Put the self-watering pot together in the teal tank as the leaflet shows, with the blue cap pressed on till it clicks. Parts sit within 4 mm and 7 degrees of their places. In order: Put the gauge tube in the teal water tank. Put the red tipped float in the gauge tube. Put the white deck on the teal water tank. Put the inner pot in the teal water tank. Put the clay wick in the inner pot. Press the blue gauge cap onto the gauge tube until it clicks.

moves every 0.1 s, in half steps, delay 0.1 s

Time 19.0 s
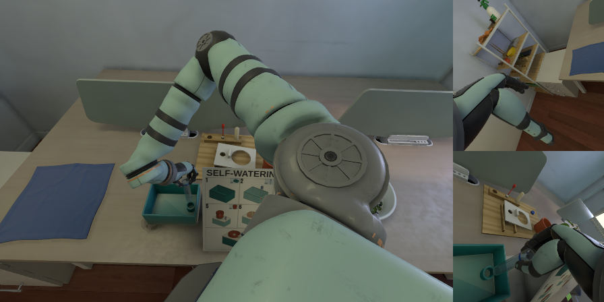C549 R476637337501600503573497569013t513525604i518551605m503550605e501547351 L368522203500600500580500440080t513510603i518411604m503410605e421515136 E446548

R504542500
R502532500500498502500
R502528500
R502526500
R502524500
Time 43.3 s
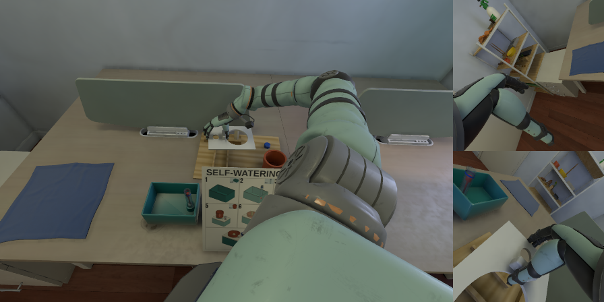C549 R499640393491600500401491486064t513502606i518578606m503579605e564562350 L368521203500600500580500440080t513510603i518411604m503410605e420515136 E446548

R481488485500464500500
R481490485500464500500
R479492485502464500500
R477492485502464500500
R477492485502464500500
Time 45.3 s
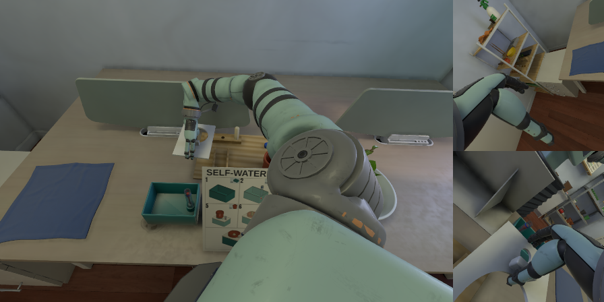C549 R477638373495600495496495400064t513501606i518577606m503578605e525566355 L368521203500600500580500440080t513510603i518411604m503410605e421515136 E446548

R489496472502464500500
R489496472502464500500
R491496472502464500500
R493496470502464500500
R493496470502464500500
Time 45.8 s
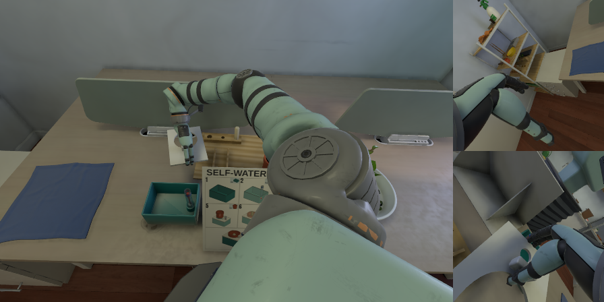C549 R474638366497600496531497405064t513501606i518577606m503578605e520564355 L368521203500600500580500440080t513510603i518411604m503410605e421515136 E446548

R495496470502464500500
R497496470502464500500
R499496470500464500500
R499496470500464500500
R501496470502464500500
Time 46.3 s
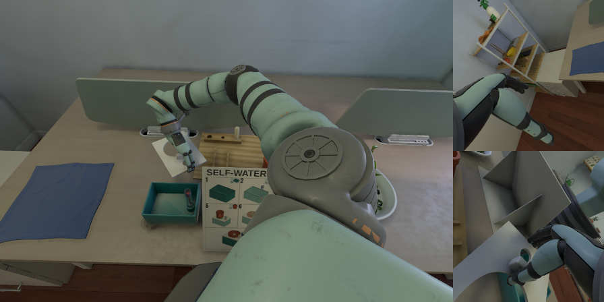C549 R473638358498600496562498421064t513501606i518577606m503578605e517561355 L368521203500600500580500440080t513510603i518411604m503410605e421515136 E446548

R503496470502464500500
R505498470502464500500
R503498470502466500500
R503498472502466500500
R503496474502464500500
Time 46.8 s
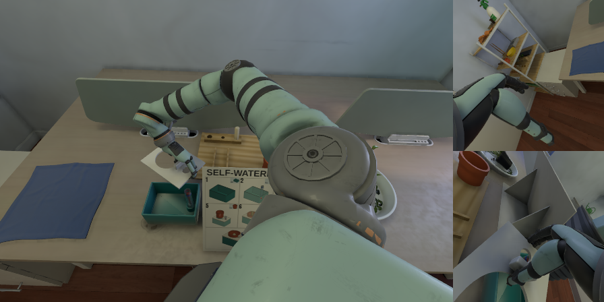C549 R474638350499600498585499447064t513501606i518577606m503578605e514558354 L368521203500600500580500440080t513510603i518411604m503410605e421515136 E446548

R503496474500464500500t502527499
R503498476500464500500
R501498478502464500500
R503500478502464500500
R503500478502466500500
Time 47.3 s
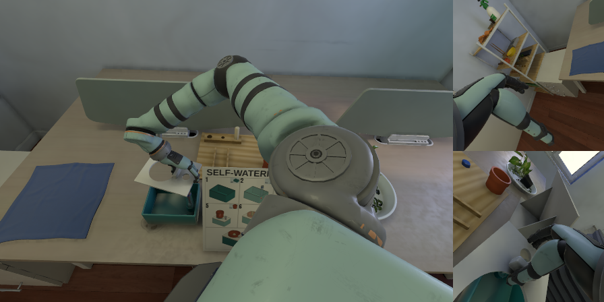C549 R474639344500600499598500479064t513501606i518577606m503578605e510556354 L368521203500600500580500440080t513510603i518411604m503410605e421515136 E446548

R503504470502474500500
R504510464500482500500
R505520474500490500500
R502528490
R502520498
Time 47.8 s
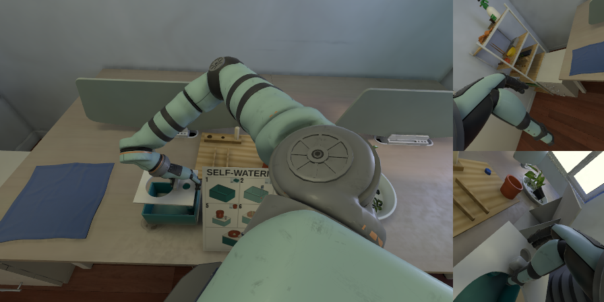C549 R475643337500600500600500498064t514501606i518577606m503578605e507558352 L368521203500600500580500440080t513510603i518411604m503410605e421515136 E446548

hold
hold
hold
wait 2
Rt500526499i499478499
hold
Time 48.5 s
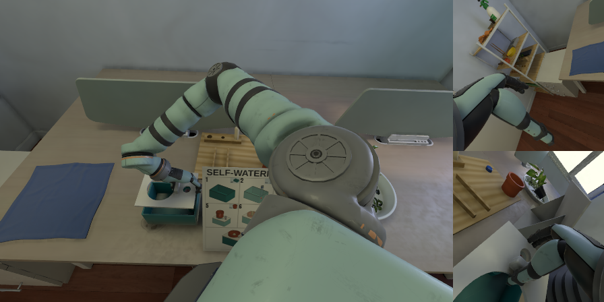C549 R475645337500600500600500498064t513501606i518577606m503577605e507559352 L368521203500600500580500440080t513510603i518411604m503410605e421515136 E446548

R504498500
Rm499490500
hold
hold
R502498500498500498500
R502500500498500496500
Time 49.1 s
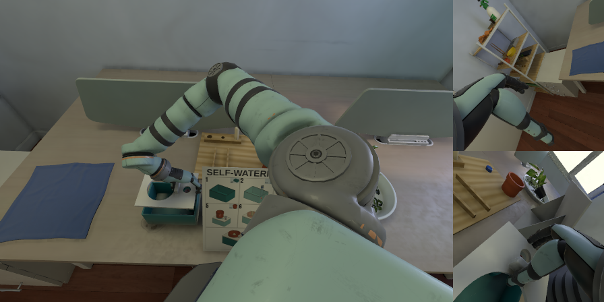C549 R475645337501600499600499498064t513501606i518577606m502577606e507559352 L368521203500600500580500440080t513510603i518411604m503410605e421515136 E446548

R500504500
R502508500500500498500
R504512500
R502516500
R502526500
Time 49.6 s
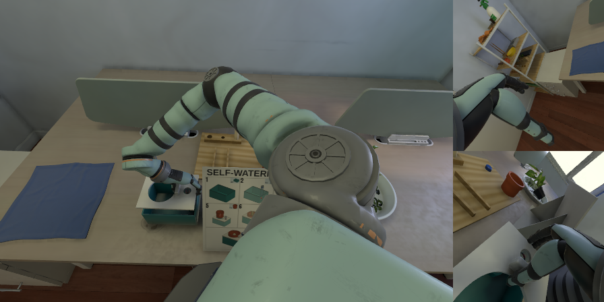C549 R475649337504600499600496498064t513500606i518577606m502577606e505562351 L368521203500600500580500440080t513510603i518411604m503410605e421515136 E446548

R502534500
R502532500
R502526500500500502500
R502514500
hold
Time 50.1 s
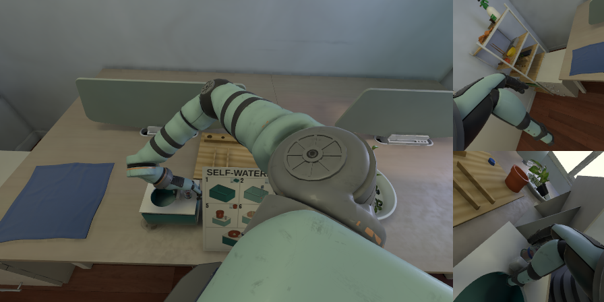C549 R475657337503600499600497498064t513500606i518577606m502577606e504567349 L368521203500600500580500440080t513510603i518411604m503410605e421515136 E446548

Rt499527499m501490499
hold
hold
R502498502498498500500
hold
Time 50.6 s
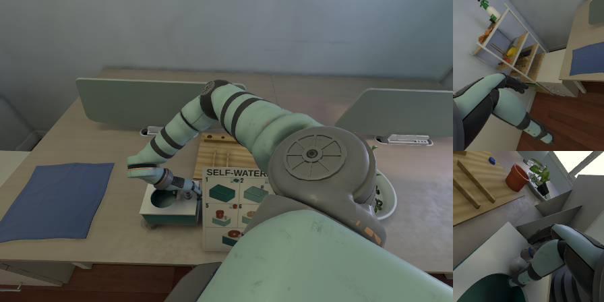C549 R475657337503600498600497499064t511500606i518576606m503577606e504567349 L368521203500600500580500440080t513510603i518411604m503410605e421515136 E446548

R502504500
R502508500
R502508500
R502508500
R502506500t502527499
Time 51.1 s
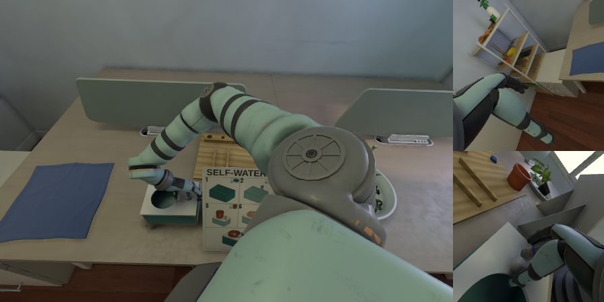C549 R475659337503600498600497499064t511500606i518576606m503577606e503569348 L368521203500600500580500440080t513510603i518411604m503410605e421515136 E446548

hold
hold
R502490500
R502480500
R502484500t503527500
R502492500
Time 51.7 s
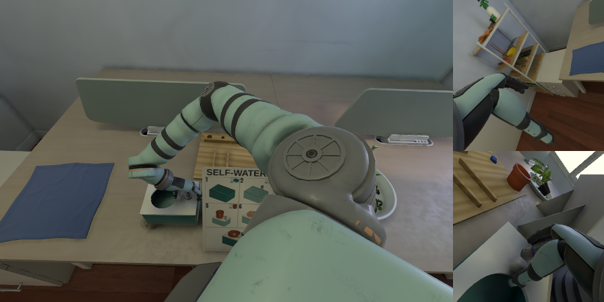C549 R475657337503600498600497499064t512500605i518576606m503577606e504567349 L368521203500600500580500441080t513510603i518411604m503410605e421515136 E446548

hold
hold
R502496500500502498500
R502498500
R502504498500502498500
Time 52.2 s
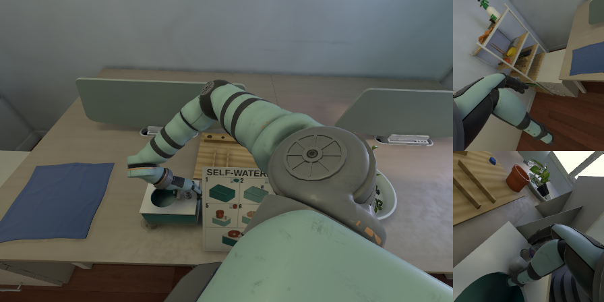C549 R475657337504600498600496498064t513500606i518576606m503577606e503568348 L368521203500600500580500440080t513510603i518411604m503410605e421515136 E446548

R504508498
R504510500
R502508500
R502504500
hold
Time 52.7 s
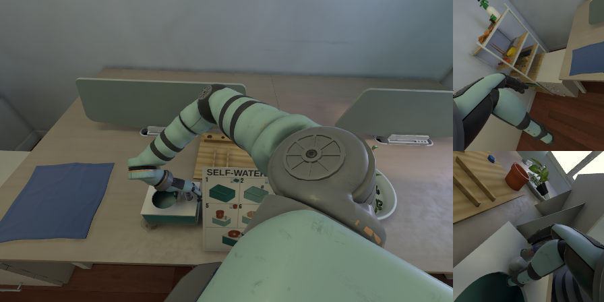C549 R475660337505600498600495497064t513500606i518576606m503577606e502570347 L368521203500600500580500440080t513510603i518411604m503410605e421515136 E446548

hold
Rt501521501i500485500m500493500
Rt500507501i500495501m500498500
Rt500499500i500501500m500501500
Rt500499500i500501500m500501500
Rt500499500i500501500m500502500
Rt500499500i500501500
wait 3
R502476500t501501500e508492506
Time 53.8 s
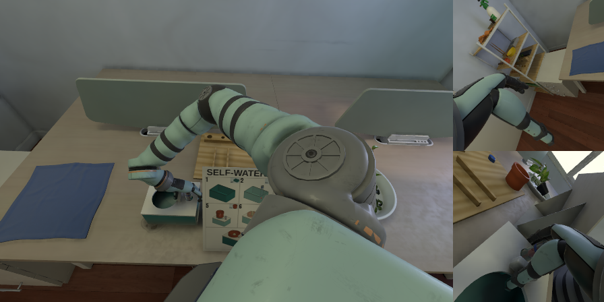C549 R475660337505600498600495497071t513496605i518579606m503580606e503570348 L368521203500600500580500440080t513510603i518411604m503410605e421515136 E446548

R502454504t501502500
R503444520500502500500t500501500i500501500m500502500
R506446538500504500500t500499500i500503500m500505500
R507462566500508500500t500498500i500504500
R510478590500510500500t500498499
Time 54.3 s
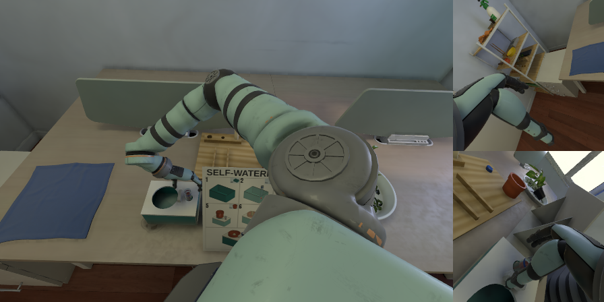C549 R475648346505600498600495494074t513496605i518583606m503584606e506561352 L368521203500600500580500440080t513510603i518411604m503410605e421515136 E446548

R512484600500512502500t500498499i500501499
R518488597502512502500m501500499
R538490588502512502500
R559492575502512502500i500503499
R579494557502514502500
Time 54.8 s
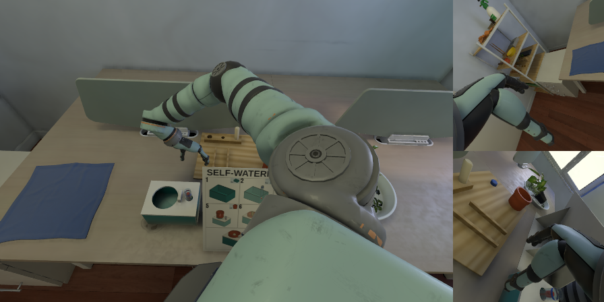C549 R483645371503600497598497482075t513494604i518581607m504584605e512558354 L368521203500600500580500440080t513510603i518411604m503410605e421515136 E446548

R592498538502518500500
R599500520502516500500
R603502509502514502500
R602504503502514502500
R602504503502512500500
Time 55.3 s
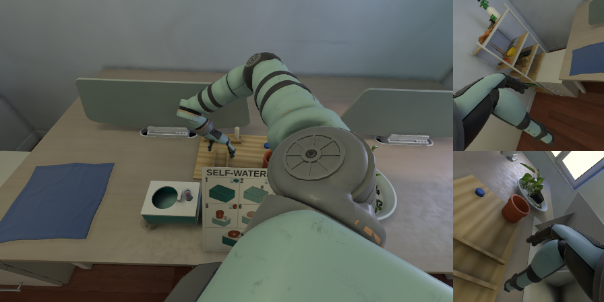C549 R509646378501600499595498468076t513494604i518581607m504584605e532555357 L368521203500600500580500440080t513510603i518411604m503410605e421515136 E446548

R600502504500512500500
R600502502500514500500
R602504501500516500500
R602506501500516502500
R600508504502518502500
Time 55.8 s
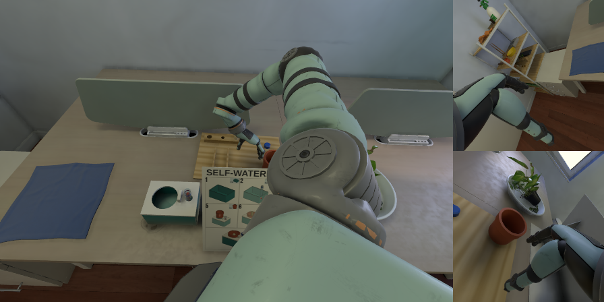C549 R536648380500600499589499455076t513494604i518581607m504584605e550551356 L368521203500600500580500440080t513510603i518411604m503410605e421515136 E446548

R598510504502518500500
R590514502500510500500
R576518501
R550522500
R526522499502500500500
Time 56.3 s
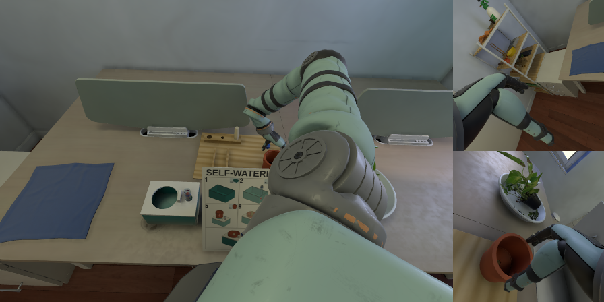C549 R558653382500600499585500448076t513494604i518581607m504584605e558553354 L368521203500600500580500440080t513510603i518411604m503410605e420515136 E446548

R510512498
R502502498
hold
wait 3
R500496500
hold
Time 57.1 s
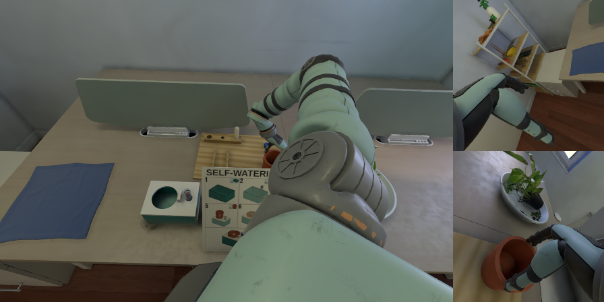C549 R559655382500600500585500448076t513494604i518581607m504584605e558554354 L368521203500600500580500440080t513510603i518411604m503410605e420515136 E446548

R500496498
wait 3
Rt500497499i500508497m500502499
Rt500488496i500517493m500509497
Rt499481491i500526486m500517492
Rt498480488i500522487m500519490
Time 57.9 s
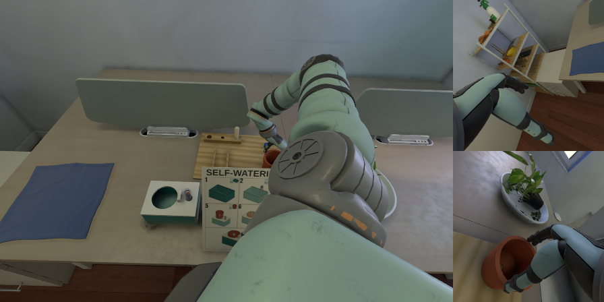C549 R559655383500600500585500448080t513487602i518590604m504590603e558554353 L368521203500600500580500440080t513510603i518411604m503410605e420515136 E446548

Rt499486489i500512490m500517489
Rt501493494i500508492
Rt501497496
hold
R500498498t500502502i500495504m500498503
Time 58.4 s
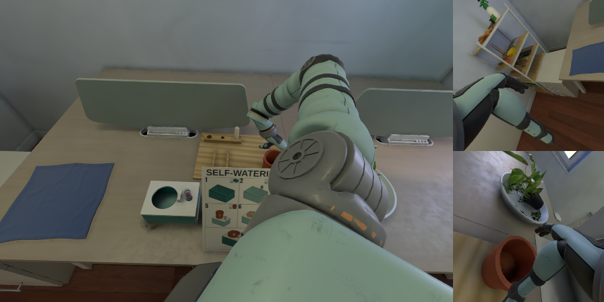C549 R559655383500600500585500448080t513469590i518609590m504610591e558554353 L368521203500600500580500440080t513510603i518411604m503410605e420515136 E446548

R502508498t500508507i500489509m500492507
R502520498t500511509i500487509m500488509
R500522498t500510507i500486509m500487509
R500516498i500486508m500487508
R502508498t500504502i500486505m500487505
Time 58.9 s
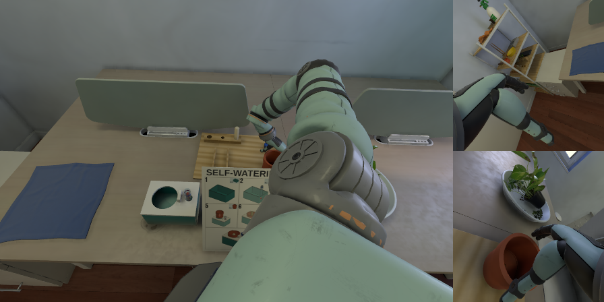C549 R559660382500600500585500448080t513480599i517595602m504597601e557558354 L368521203500600500580500440080t513510603i518411604m503410605e420515136 E446548

Rt500505502i500498501m500487503
Rt500503502i500499501m500499500
Rt500499498i500498501
Rt500502501i500487503m500496501
Rt500507502i500488503m500493501
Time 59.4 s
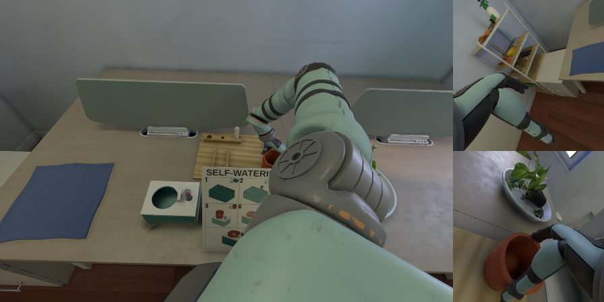C549 R559660383500600500585500448080t513482599i518589604m504589605e557559354 L368521203500600500580500440080t513510603i518411604m503410605e420515136 E446548

Rt500508503i500492502
Rt500509503i500495501
Rt500508502i500494501
Rt499508502i499492501m500496500
Rt499508502i499490502m500495500
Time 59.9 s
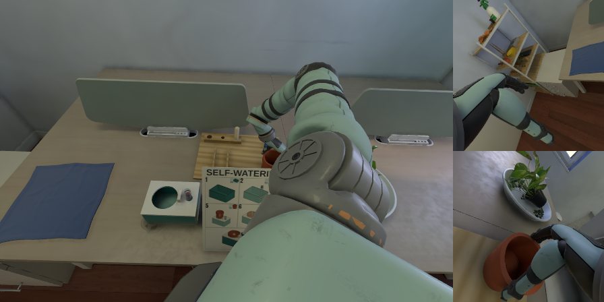C549 R559660383500600500585500448080t513485601i518586605m504586605e557559354 L368521203500600500580500440080t513510603i518411604m503410605e421515136 E446548

hold
Rt499509502i500489502m500493500
Rt499510502i500488502
Rt499511502i499487502m500492500
Rt499512503
Rt499513503i499486503m500491501
Rt499514503i499485503m500490501
hold
Rt499517503i499483502
hold
Rt499519503i500482502m501489500
hold
R500494498t498520503i499480502m501487500
R502472498
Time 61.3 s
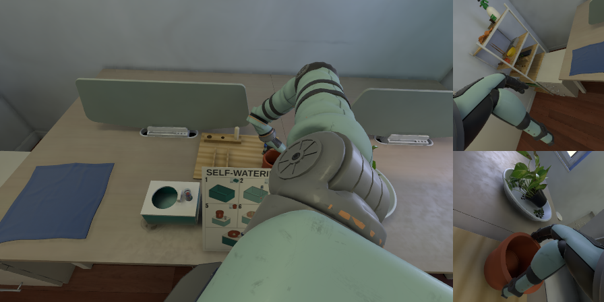C549 R559660383499600500585501448080t514488602i518587604m504587605e557558354 L368521203500600500580500440080t513510603i518411604m503410605e421515136 E446548

R496448500t498520503i499477503m500484501
R472438501500496500500t498522503i499476503
R444444500500490500500
R422458501498480500500m501484500
R410472502498472500500t498525503i499475502
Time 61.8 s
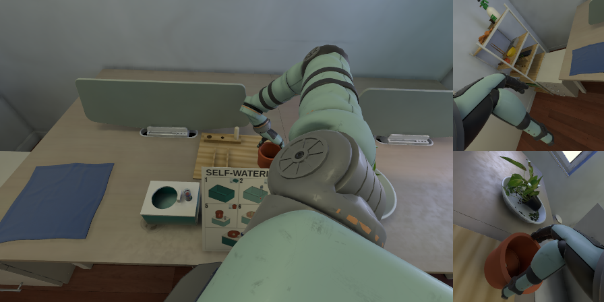C549 R548647383499600500590501456080t513487602i518587604m504587605e556549354 L368521203500600500580500441080t513510603i518411604m503410605e420515136 E446548

R402480504500470498500t498527503i499474502m501483500
R398482505500472500500i498473502
R396480505500472500500m500482500
R396480503500472500500
R396480503500472500500
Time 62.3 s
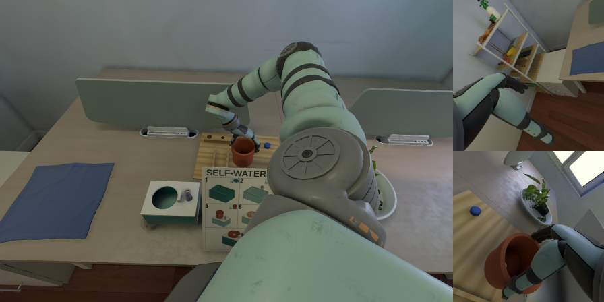C549 R520642383500600500598500482080t513487602i518586604m503587605e542550357 L368521203500600500580500441080t513510603i518411604m503410605e421515136 E446548

R396480503500472500500
R396480503500472500500
R398482501500470502500
R398482495502468502500
R399482486502466500500
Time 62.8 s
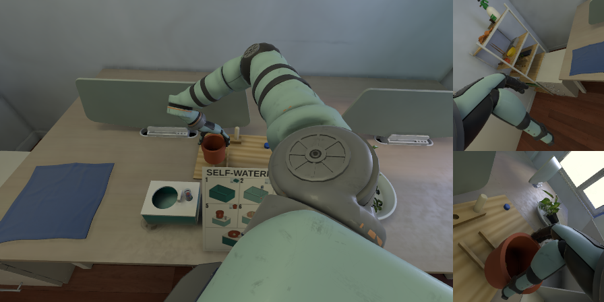C549 R491638382500600500599500510080t513487602i518586604m503587605e522551357 L368521203500600500580500441080t513510603i518411604m503410605e421515136 E446548

R405482478500466500500
R411484470500466502500t497526503m502482500
R416486456500468502500
R421488439500472500500
R435492423500472500500
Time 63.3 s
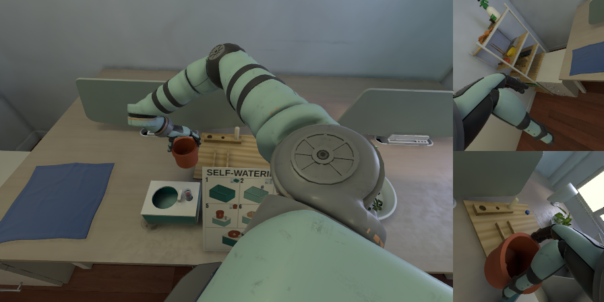C549 R466634371501600500592499540080t512487602i518586604m504587605e505550352 L368521203500600500580500440080t513510603i518411604m503410605e421515136 E446548

R448496410500470502500
R460498406500468502500
R468500409500468500500t499525503
R475502423500472500500
R479506435498480500500
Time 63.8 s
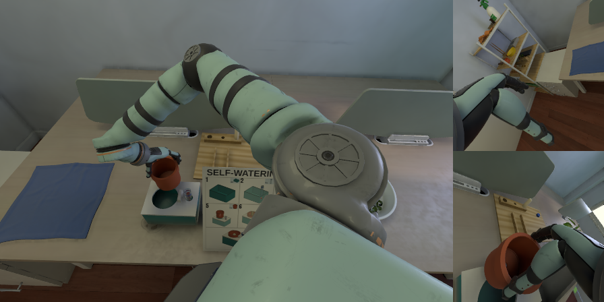C549 R456635346500600501576499565080t512487602i518586604m504587605e495548347 L368521203500600500580500440080t513510603i518411604m503410605e421515136 E446548

R484512451498490500500
R491516466
R497510484
hold
Rt499524503m500481501
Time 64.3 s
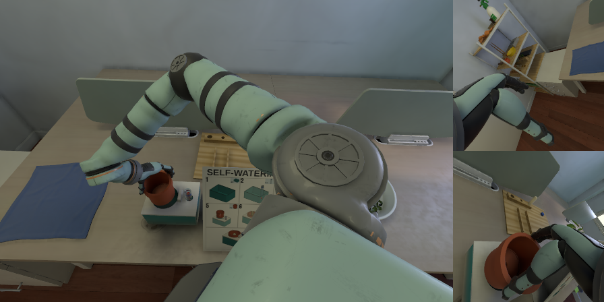C549 R453638338500600500573499568080t512487602i518586604m504587605e490551344 L368521203500600500580500440080t513510603i518411604m503410605e421515136 E446548

hold
hold
hold
R502498500
R504498500500498500500
hold
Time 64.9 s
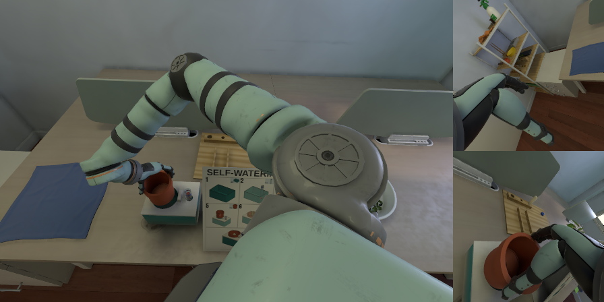C549 R453638338500600500573500569080t513487602i518586604m503586606e490551344 L368521203500600500580500440080t513510603i518411604m503410605e421515136 E446548

R504496500500500500500
Rt499523503m501481500
R502498500
R504500500
R508502498
R510502496
